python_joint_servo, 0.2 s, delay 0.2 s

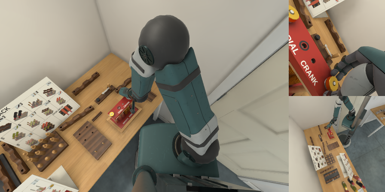R joints -45 33 139 -32 -24, 356 300 198, 24 -11 -97, 43 90 1, 32, tips 15 23 124, 23 70 125, 7 71 125. Torso joints 798. Base. Head 4 64. Camera 2 177 929, 44 3 -90, 6 -100 0
arm.servo_j([-0.792, 0.569, 2.434, -0.561, -0.418])
arm.gripper.move(0.032)
arm.move_thumb(0.015, 0.023, 0.124)
arm.move_index(0.023, 0.070, 0.125)
arm.move_middle(0.007, 0.071, 0.125)
torso.move(0.798)
base.move(0.000, 0.000, 0.000)
head.move(0.065, 1.110)

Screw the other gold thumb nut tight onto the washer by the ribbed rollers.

arm.servo_j([-0.797, 0.574, 2.436, -0.564, -0.442])
arm.gripper.move(0.026)
arm.move_thumb(0.015, 0.027, 0.124)
arm.move_index(0.024, 0.066, 0.125)
arm.move_middle(0.007, 0.066, 0.125)
